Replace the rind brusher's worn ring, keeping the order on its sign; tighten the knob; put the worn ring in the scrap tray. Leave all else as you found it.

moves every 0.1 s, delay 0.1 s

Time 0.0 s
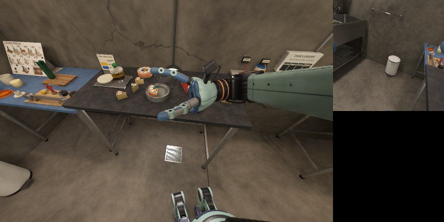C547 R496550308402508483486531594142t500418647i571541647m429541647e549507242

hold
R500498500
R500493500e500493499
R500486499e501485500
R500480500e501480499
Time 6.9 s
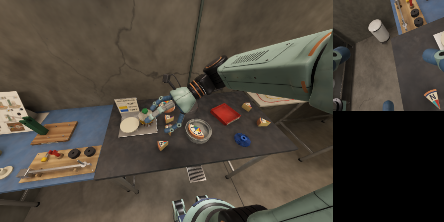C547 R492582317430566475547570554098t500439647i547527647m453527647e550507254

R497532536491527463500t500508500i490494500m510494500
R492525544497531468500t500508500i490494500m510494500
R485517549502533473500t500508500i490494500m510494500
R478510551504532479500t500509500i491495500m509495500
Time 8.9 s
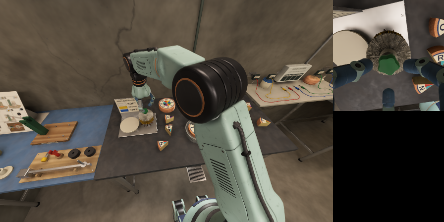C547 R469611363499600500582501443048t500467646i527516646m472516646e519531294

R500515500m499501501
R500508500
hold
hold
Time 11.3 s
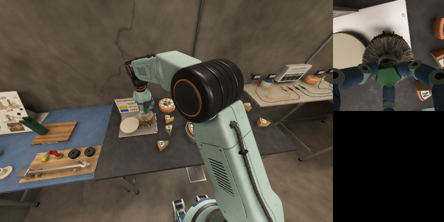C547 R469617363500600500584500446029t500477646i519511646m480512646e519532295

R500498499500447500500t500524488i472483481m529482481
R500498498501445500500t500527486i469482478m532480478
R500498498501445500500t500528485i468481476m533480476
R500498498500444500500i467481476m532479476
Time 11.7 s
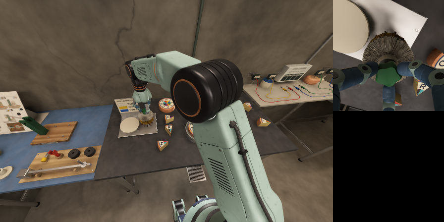C547 R469617363500600500598500522029t500477646i519511646m481512646e519532295

R500498498500444500500
R501498498500445500500
R501498498500445500500
R501498498500446500500
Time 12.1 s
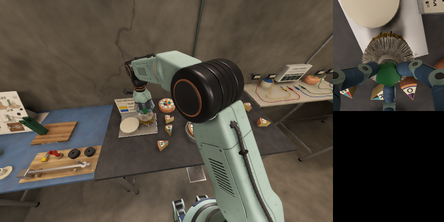C547 R469616363500600500558500582029t500477646i519511646m481512646e519532295

R501498498500446500500
R501498498500445500500
R502498499500445500500
R502498499501444500500
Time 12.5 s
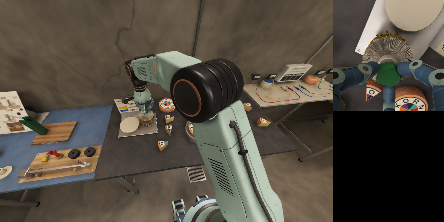C547 R469616363500600500481500598029t500477646i519511646m481512646e519532295

R502498499501445500500
R502498499500445500500
R502498500500446500500
R502498500500446500500
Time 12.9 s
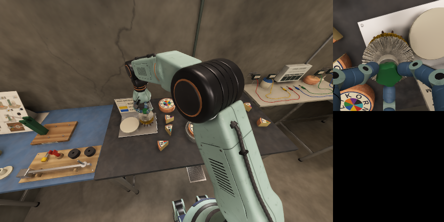C547 R469616363499600500410500544029t500478646i518512646m481512646e519532295

R501498500500445500500
R501498500501445500500
R501498500501445500500
R501498500500446500500m532477475
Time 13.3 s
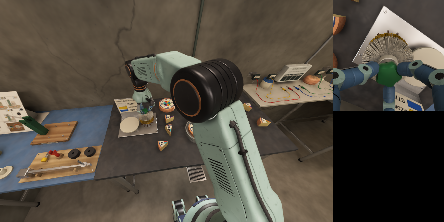C547 R469616363500600500404500473029t500477646i518511646m481512646e519532295

R501498500500445500500
R501498500501445500500
R500497500501446500500
R500496500500445500500
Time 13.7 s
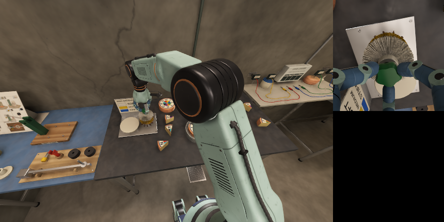C547 R469616363500600500454500411029t500477646i518511646m480512646e519532295

R500496500500445500500
R500495500500449500500
R500495500500468500500
R500496500500488500500
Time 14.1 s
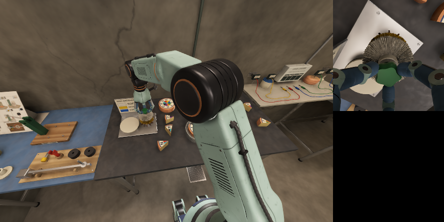C547 R469616363500600500537500407029t500477646i518511646m480512646e519532295

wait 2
R500497499t500515493i483489490m518488490
R500498499t500499500i499500500m501500500
Rt500498500i502501500m498501500
Rt500496500i503502500m497502500
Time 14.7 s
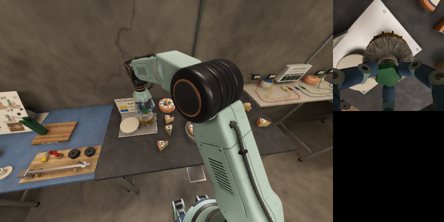C547 R469616363500600500541500409030t500476646i519512646m480512647e519532295

Rt500495500i505503500m495502500
R500500500500503500500t500495500i506503500m496502500
R500501500500523500500t500498500i504502500
R500501500500544500500
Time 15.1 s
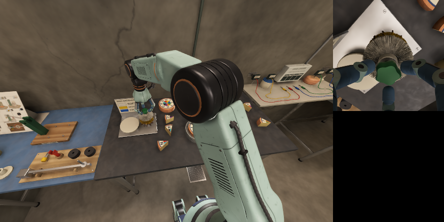C547 R469616363500600500534500406043t500470647i525515647m475515647e519532295

R500500500500553500500
R500500500500554500500
R500500500500555500500
R500500500499555500500
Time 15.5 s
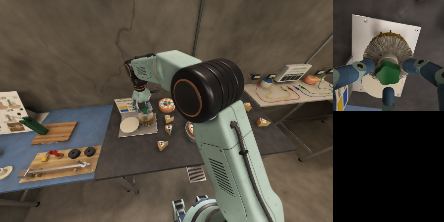C547 R469616363500600500467500406044t500470646i525515646m474515647e519532295

R500500500499555500500
R500500500500556500500
R500500500500556500500
R500500500500556500500
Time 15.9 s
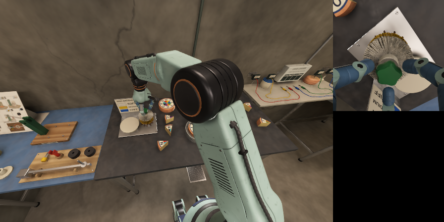C547 R469616363500600500408500461044t500470646i525515646m474515647e519532295

R500500500500556500500
R500500500499556500500
R500500500499556500500
R500500500500555500500
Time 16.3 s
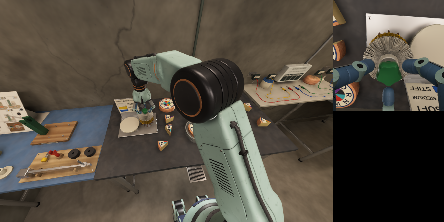C547 R469616363500600500410500543044t500470646i525515646m474515647e519532295

R500499500500555500500
R500499500500556500500
R500500500500556500500
R500500500500555500500
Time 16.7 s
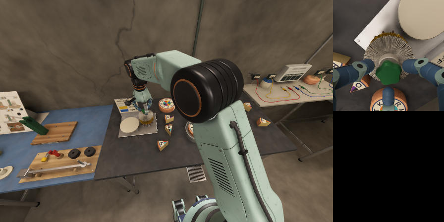C547 R469615363500600500471500596044t500470646i525515646m474515647e519532295

R500500500500556500500
R500500500500555500500
R500500500500555501500
R500500500500555501500
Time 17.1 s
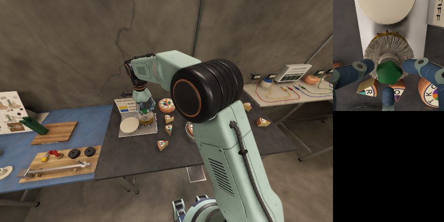C547 R469616363500600500560500580044t500470646i525515646m474515647e519532295

R500500500500556500500
R500500500500556500500
R500500500500555500500
R500500499499555500500
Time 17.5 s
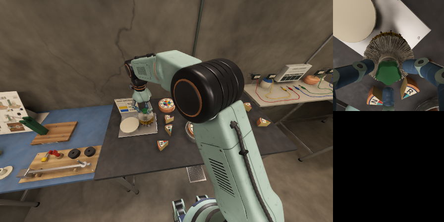C547 R469616363500600500598500518044t500470646i525515646m474515647e519532295

R500500499499555500500
R500500500500552500500
R500500500500532500500
hold
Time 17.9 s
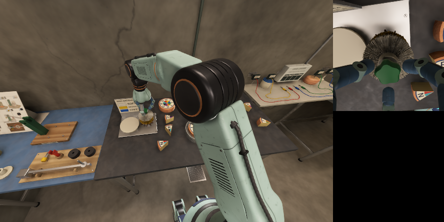C547 R469616363500600500581500442044t500470646i525515646m474515647e519532295

hold
R500500501500500500500
hold
R500500500t500505500i496497500m505497500
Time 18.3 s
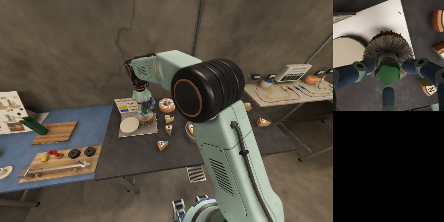C547 R469616363499600500574500433044t500470646i525515646m474515647e519532295

hold
R500501500
R500501500t500505500i496498500m505497500
Rt500505499i494497498m507496498
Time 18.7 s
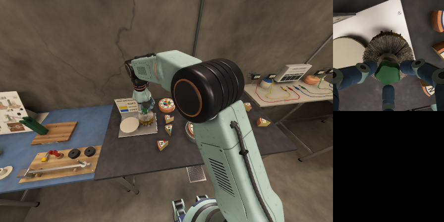C547 R469616363499600500575500433035t500474647i522513647m478512647e519532295

Rt500515493i481489490m520489489
R500500500500496500500t500524487i470483480m530483479
R500500500500478500500
R500499500500459500500
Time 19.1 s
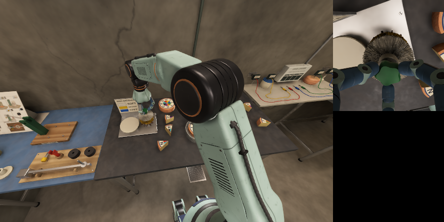C547 R469616363499600500579500438029t500477646i520512646m480511646e519532295

R500499500501450500500t500524487i470483480m531483479
R500499500501448500500i469482479m531483478
R500499499500447500500m532482477
R500499500500448500500
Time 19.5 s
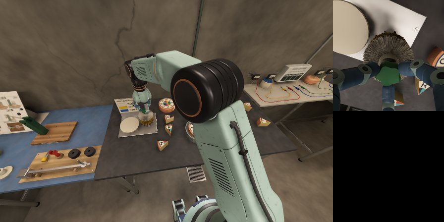C547 R469616363500600500598500518029t500478645i520512645m481511646e519532295

R500499500500449500500
R500499499500449500500
R500499499500447500500
R500499499500449500500
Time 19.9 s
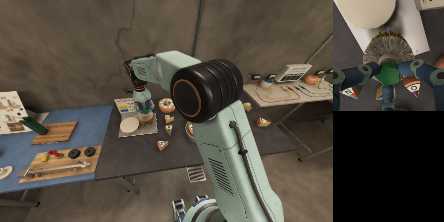C547 R469616363500600500565500576029t500478645i520512645m481511646e518532295

R500499499500449500500
R500499499500448500500t500525487i468481478
R500499499500447500500
R500499499500448500500
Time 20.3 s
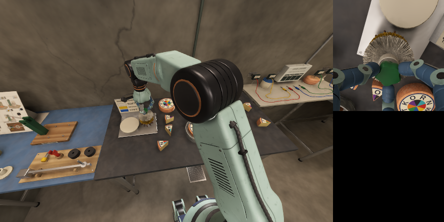C547 R469616363500600500493500600029t500478645i520512645m481511646e518532295

R500499499500448500500
R500499499500449500500
R500499499500448500500
R500499499500447500500
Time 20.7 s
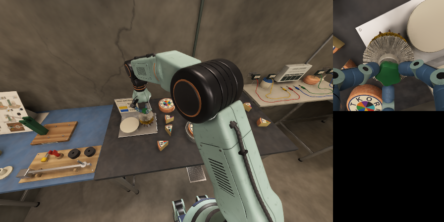C547 R469616363500600500419500559029t500478645i520512645m480511646e519532295

R500499499500448500500t500524487i469481478m533483477
R500499499500449500500
R500499499500449500500
R500499499500448500500
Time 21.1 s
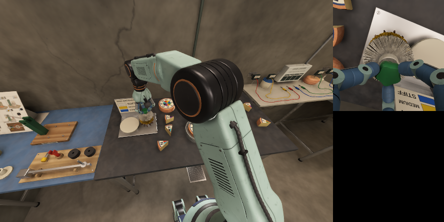C547 R469616363500600500400500494029t500478645i520512645m480511646e519532295

R501499499500448500500
R501499499500448500500
R501499499500447500500
R501499499500448500500
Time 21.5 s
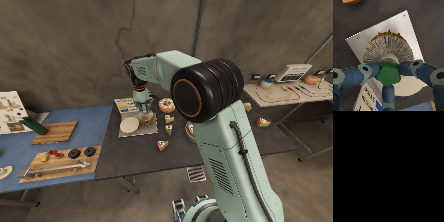C547 R469616363500600500434500425029t500478645i520512645m480511646e519532295

R501498499500449500500
R501497499501448500500
R501497499501447500500
R501496499500452500500
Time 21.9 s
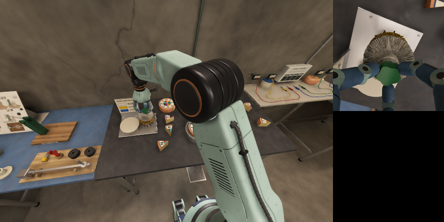C547 R469616363500600500516500401029t500478645i520511645m481511646e519532295

R501496499500470500500
hold
hold
hold
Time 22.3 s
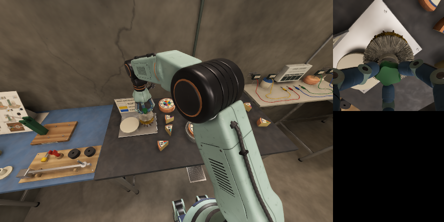C547 R469616363500600500541500409029t500477645i520511645m481511646e519532295

R501497500t500513494i483490491m518491490
R501498500t500499500i499500500m501500500
Rt500498500i502501500m498501500
R500499500t500496500i503502500m497502500
hold
R500500499500504500500i502501500
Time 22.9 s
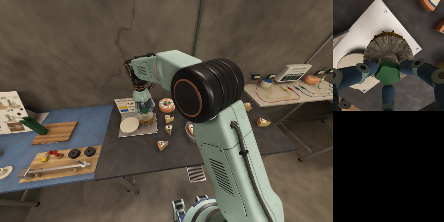C547 R469615363500600500541500409036t500474646i523513646m477513646e519532295

R500500499500523500500m498501500
R500500500500544500500t500499500i502501500m498502500
R500501500499554500500t500498501
R500501500499554500500i502501501m498501501
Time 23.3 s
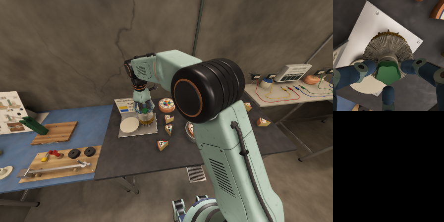C547 R469615363500600500497500400040t500472646i524514646m476514646e519532295

R500500500500554500500
R500499500500555500500m499500500
R500500500500555500500
R500500500499556500500
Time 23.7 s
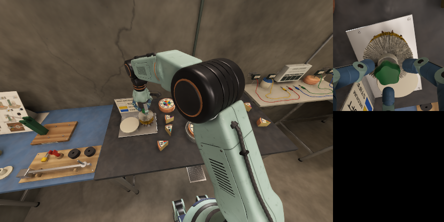C547 R469615363500600500425500434043t500470647i526515647m474515647e519532295

R500500500499556500500
R500500501500556500500
R500500500500556500500
R500500500500556500500
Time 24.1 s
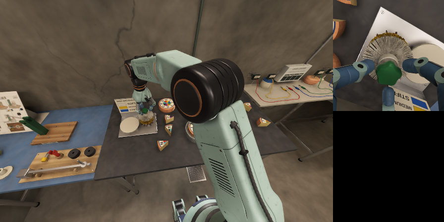C547 R469615363500600500400500502043t500470647i526515647m474515646e519532295

R500500500500556500500
R500500500499555500500
R500500500499554500500
R500500500500556500500
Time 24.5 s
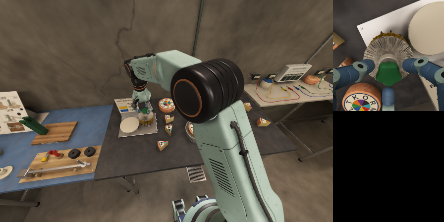C547 R469615363500600500443500582043t500470647i526515647m474515646e518532295

R500500500500555500500
R500499500500556500500
R500500500500556500500
R500500500500555500500
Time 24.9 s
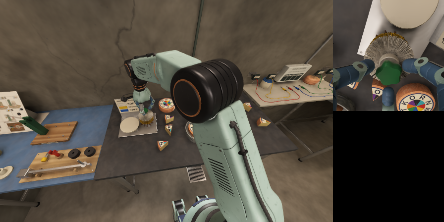C547 R469615363500600500513500599043t500470647i526515647m474515646e518532295

R500500500500556500500
R500500500500556500500
R500500500500555500500
R500500500500555500500
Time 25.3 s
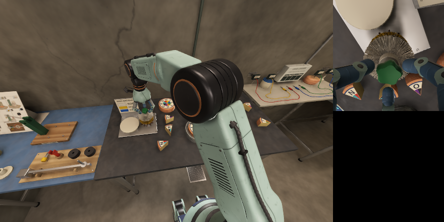C547 R469615363500600500582500557043t500470647i526515647m474515646e519532295

R500500500500556500500
R500500500500555500500
R500500500500556500500
R500500500500552500500
